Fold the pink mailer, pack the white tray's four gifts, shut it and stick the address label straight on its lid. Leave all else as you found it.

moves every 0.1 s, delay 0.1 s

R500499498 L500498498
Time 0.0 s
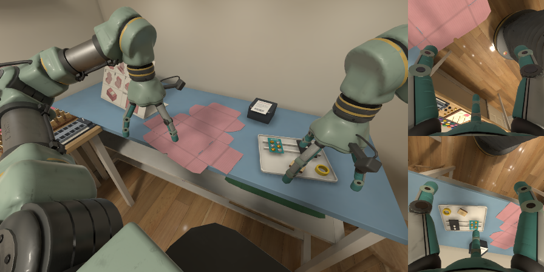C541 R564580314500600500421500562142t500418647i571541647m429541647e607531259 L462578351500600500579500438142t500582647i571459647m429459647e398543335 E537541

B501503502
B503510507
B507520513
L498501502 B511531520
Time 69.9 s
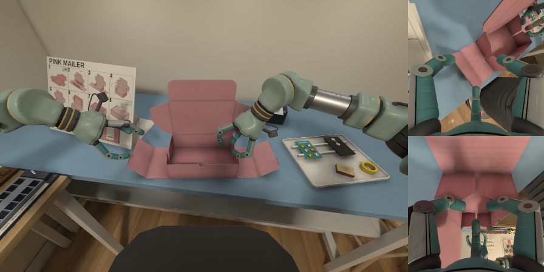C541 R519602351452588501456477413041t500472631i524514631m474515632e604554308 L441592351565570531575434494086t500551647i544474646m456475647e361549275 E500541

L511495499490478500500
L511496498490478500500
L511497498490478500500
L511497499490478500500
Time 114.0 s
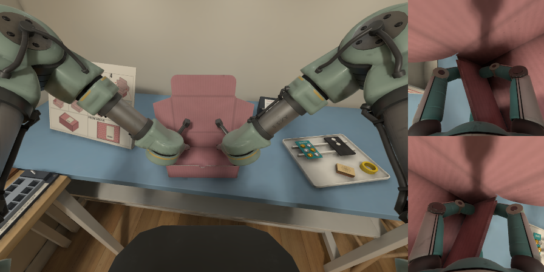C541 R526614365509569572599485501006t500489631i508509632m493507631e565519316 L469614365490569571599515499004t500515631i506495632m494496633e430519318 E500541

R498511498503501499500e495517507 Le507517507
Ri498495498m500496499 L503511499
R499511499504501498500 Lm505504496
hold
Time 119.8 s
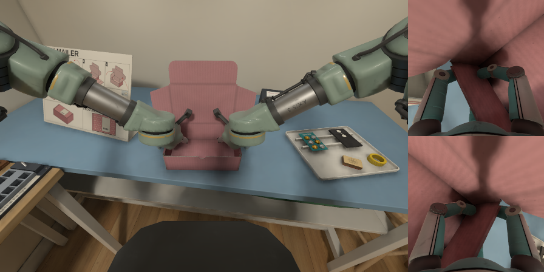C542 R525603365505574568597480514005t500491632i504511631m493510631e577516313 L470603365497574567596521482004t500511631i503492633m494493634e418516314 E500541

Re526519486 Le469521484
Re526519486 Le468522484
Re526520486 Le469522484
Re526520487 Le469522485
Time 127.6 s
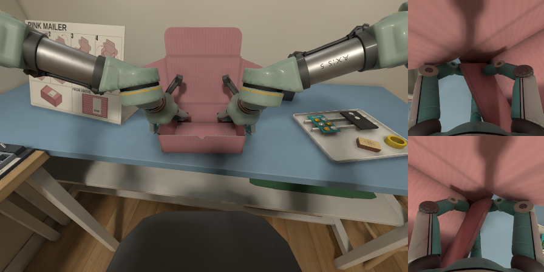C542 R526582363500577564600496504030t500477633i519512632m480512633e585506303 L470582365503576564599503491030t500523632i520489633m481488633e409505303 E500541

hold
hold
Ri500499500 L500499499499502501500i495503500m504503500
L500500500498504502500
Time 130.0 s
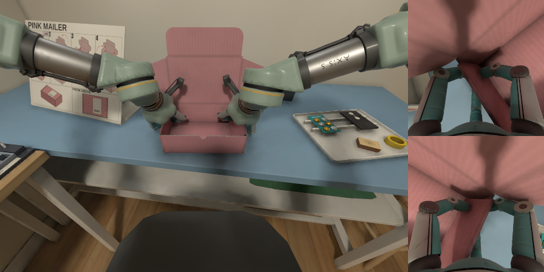C542 R526582363500577564600497504030t500477633i520513633m480512633e585506303 L469584365508580560597507478004t500516631i505496632m494497632e407507303 E500541

L501504499508500500500
Ri500495499 L501506499508500500500
L501507499509500500500m508504495
Ri500495498 L501509499510499500500i494505495
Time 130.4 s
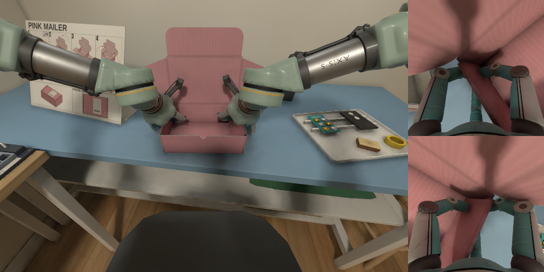C541 R526581363500577564600497503030t500477632i520512633m480512633e585506303 L470583365508577563597508478004t500516632i505496633m494497632e407507303 E500541

L501510499510499501500m508504495
Rt500501500 L501512499511499501500
Lm508504495
Rt500501501i500494499
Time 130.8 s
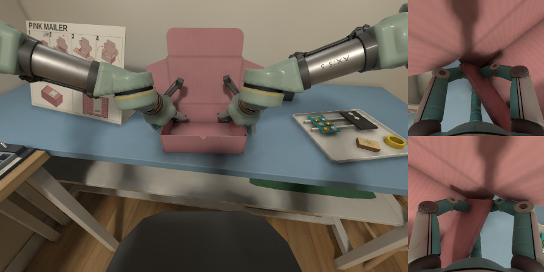C541 R526582363501577564600497503030t500477632i520513633m480512633e585506303 L470582367510574567597508477004t500516631i505495633m493496633e406508304 E500541

hold
Ri500493499 Lm508505495
Lt500498499
hold
Ri501492499
hold
Rt500500499i501492498
L499514497503497501500t500497498i494507494m509506494
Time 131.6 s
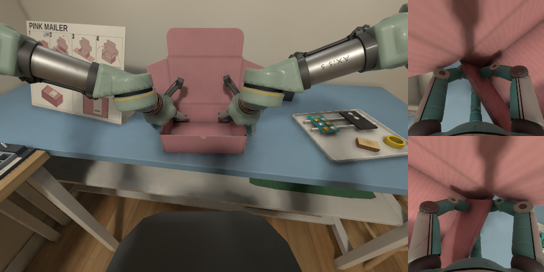C541 R526582363501577564600497503029t500478633i519513633m480512633e585506303 L470582367510573568597508476005t500515631i505494633m493496633e406508304 E500541

Ri501492498 L499510498501498501500e506501504
L499506499499498501500
Ri501491499 L500501499498499502500
R498499500 L501498500499499503500
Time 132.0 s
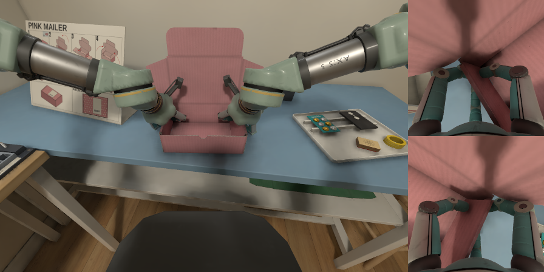C541 R526582363501577564600497503029t500477632i519512632m480512633e585506303 L470583366510576564597507477004t500515631i506495633m495496633e406507303 E500541

Ri501492499 L501497500500499504500t500497499
L502497500501499503500
hold
Ri500493498 L502498499503500501500
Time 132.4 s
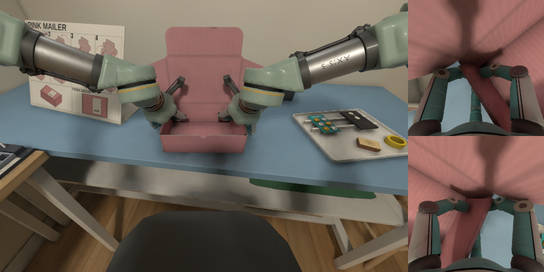C542 R526582363501577564600497503030t500477632i521511633m480512633e585506302 L470582366506578563597510478004t500515631i505495633m494496633e409505303 E500541

L502499499504500500500
L502500498505500500500
Rt500500501 L502502499505500500500
Ri499493498 L502504499
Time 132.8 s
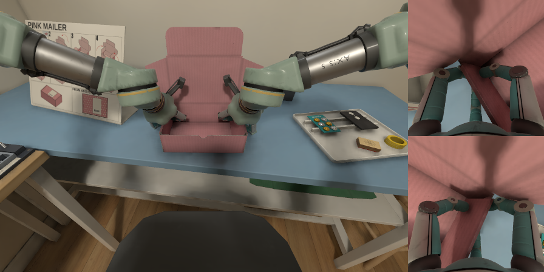C542 R526582363501577564600497503030t500477632i521511633m480512633e585506302 L470582366506576565597511479004t500515631i505495634m494496633e409505303 E500541

L502506499504500500500
Ri499493497 L502508499
L501510499
Rt500500499 L501511499
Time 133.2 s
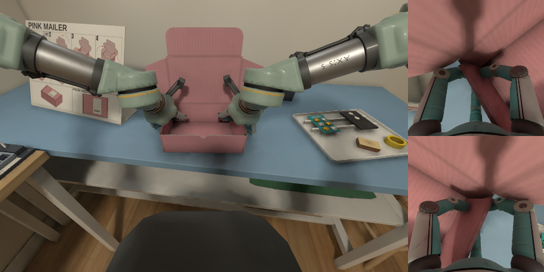C541 R526582363501577564600497503030t500477633i521511633m480512633e585506303 L470582366506575566597510479004t500515631i505495634m494496633e409505303 E500541

Ri498493497 L501513499505500501500
hold
Ri498494497
hold
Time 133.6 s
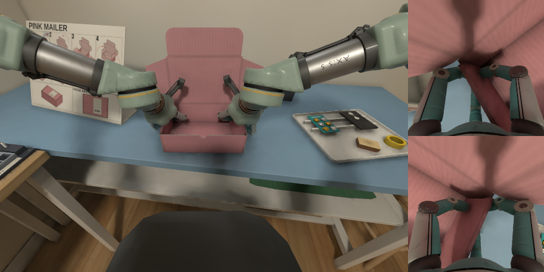C541 R526582363501577564600497503030t500477633i521511633m480512633e585506303 L470583367507575565597509479004t500515631i506494633m495496633e409506304 E500541

hold
R500490494t500493500i504497497m494503500e499491494
R502480489t500486504i513502505m487508507
R507466481t500480512i520505513m484509512
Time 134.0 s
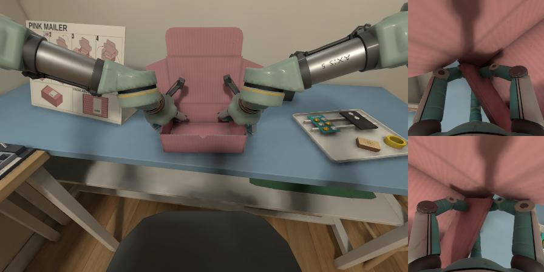C541 R526581363500577564600497503036t500473633i522512632m477513633e585506303 L470583366507576565597509479004t500515631i506494633m495496633e409506304 E500541

R511457477500499501500t500474513i531514514m479512512
R517453476497499506500t500478508i530515508m479512507
R519455478494498511500i521515502
R519464483492497517500i504508500
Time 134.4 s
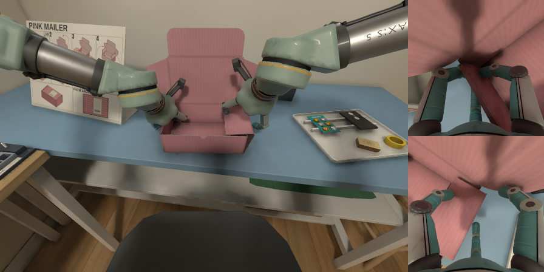C541 R530567355497577564600500505098t500444646i555526647m453527647e591499294 L470583367507576565597509479004t500515631i506495633m495496633e409506304 E500541

R516474488491496520500i495502500
R513483492491496521500t500499500i493499500
R511487494490496521500
R509490494490496521500
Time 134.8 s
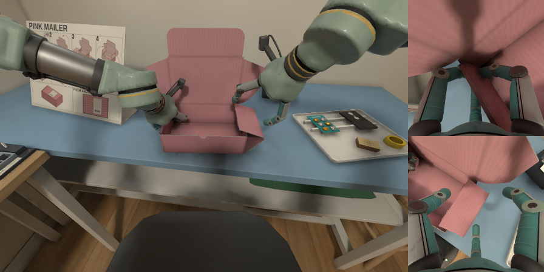C541 R535559351477580555597523508104t500441646i553530647m448530647e607504285 L470583367507576565597509479004t500515631i506495633m495496633e409506304 E500541

R507492494490496521500
R506494493490495521500
R505495493490495521500
R505496493490495521500
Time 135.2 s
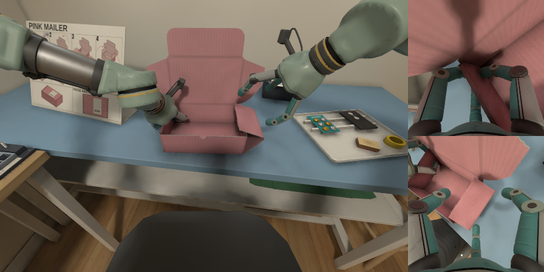C541 R536556348455578544588546508104t500440647i552530647m448530647e618514281 L470583367507576565597509479004t500515631i506495633m495496633e408506304 E500541

R504497493490495521500
R504497493490495521500
R503497493489495521500
R503497493489495521500e512526496
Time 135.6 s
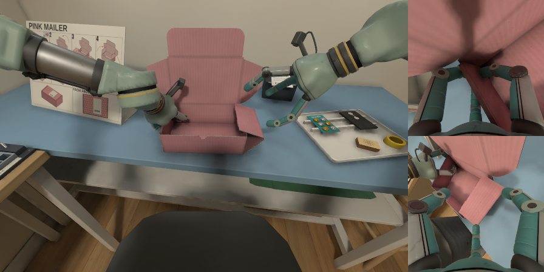C541 R537555346435568533574567507103t500440647i552530647m448530647e625525279 L470583367507576565597509478004t500515631i506495633m495496633e408506304 E500541

R503498493489495521500
R502498493490495521500
R502498494491495520500
R502499496493497514500
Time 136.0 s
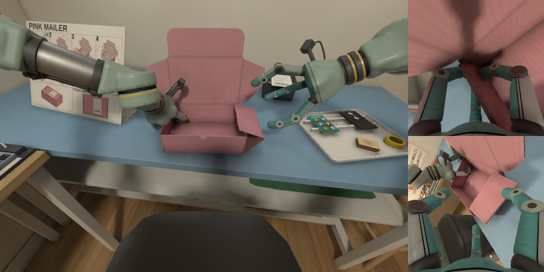C541 R538554343418554521555583501103t500440647i552530647m448530647e629534277 L470583367507576565597509478004t500515631i506495633m495496633e408506304 E500541

R501499497
hold
hold
hold
hold
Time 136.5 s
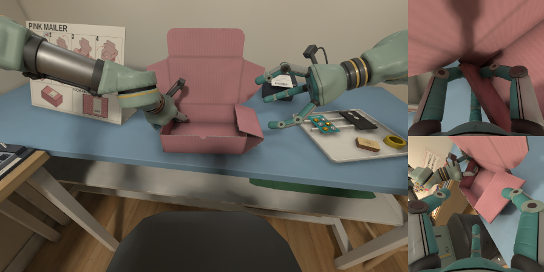C541 R538554342413547517547588498103t500440647i552530647m448530647e630538277 L470583367507576565597509478004t500515631i506495633m495496633e408506304 E500541

hold
hold
R499499501
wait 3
Rt500499500
Rt500492500i507504500m493504500
Rt500475496i521513496m478512496
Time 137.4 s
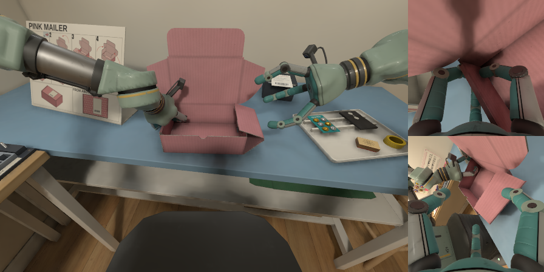C541 R538554342413547517547588498104t500440647i552530647m448530647e630538277 L470583367507576565597509478004t500515631i506495633m495496633e408506304 E500541

Rt500463489i535520488m465520488
Rt500462482i535520482m465520482
Rt500476485i523513485
Rt500488491
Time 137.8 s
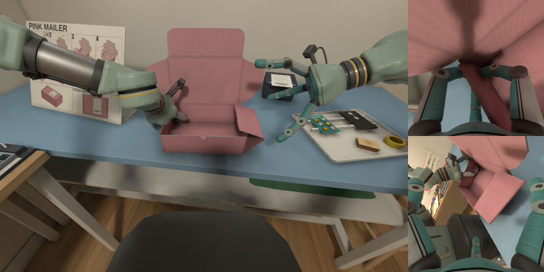C541 R538554342413547517547588498142t500399634i589551634m411551634e630538277 L470583367507576565597509478004t500515631i506495633m495496633e408506304 E500541

Li493506494m506505494
hold
Rt500499498
R499501500500499501500 Lm506505495
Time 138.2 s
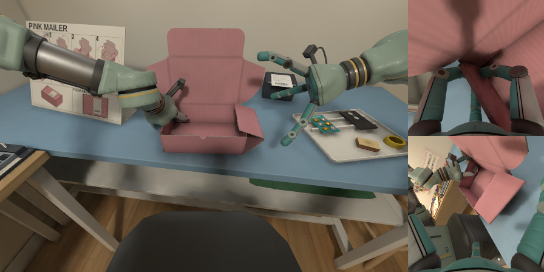C541 R538554342413547517547588498142t500391628i595555629m406554630e630538277 L470583367507576565597509478004t500515631i506495633m495496633e408506304 E500541

R498505504499497507500
R497511510499495513500
R496515514498494518500
R493517516498494520500 Lm507505495
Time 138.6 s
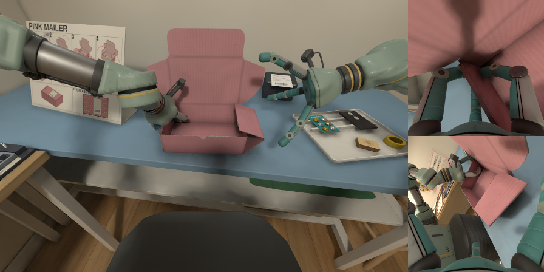C541 R537556344409539513540592499142t500391627i595555629m406554630e630541278 L470583367507576565597509478004t500515631i506495633m495496633e408506304 E500541

R483516514498495517500
R472515511499497513500
R467512507500498508500
R468508504e487507518
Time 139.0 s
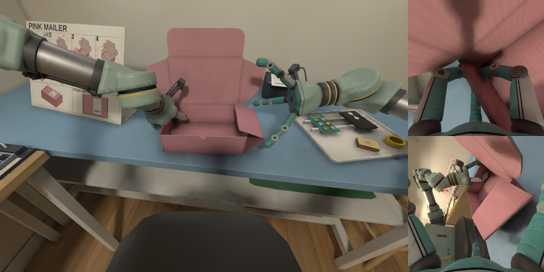C541 R531561349403522508522598499142t500391627i595555629m406554630e627551284 L470583366507576565597509478004t500515631i506495633m495496633e408506304 E500541

R474505502500500501500 Li492506494
R480503501
R487502500
hold
